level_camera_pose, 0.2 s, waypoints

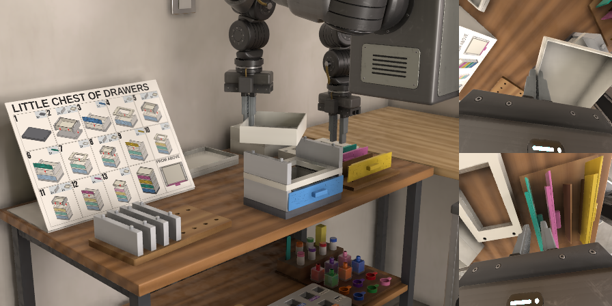R 296 490 1848, 0 100 0, 70 0 -72, 21. L 45 391 1642, 0 100 0, 97 0 -23, 2. Camera 1361, 0 28 96, 100 0 0
R574623712500600500570500428021 L511598661500600500597500477002

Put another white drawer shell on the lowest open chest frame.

L518598661500600500592500460000
